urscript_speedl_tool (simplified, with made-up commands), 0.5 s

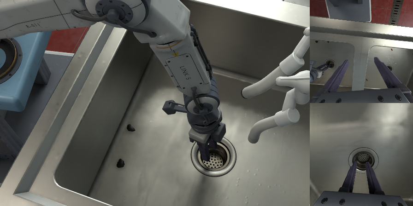R 80 952 398, 12 99 -7, 51 0 86, 26. L -3 684 737, 0 100 0, 17 0 99, 80. Camera 1531, -5 87 49, 100 5 0

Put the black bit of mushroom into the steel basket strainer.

right: speedl(in_tool([0.193, -0.140, -0.011, -0.01, 0.66, 0.08]), a=5)
right: rq_move(162)
left: speedl(in_tool([0.000, 0.000, 0.000, 0.00, 0.00, 0.00]), a=5)
left: rq_move(0)
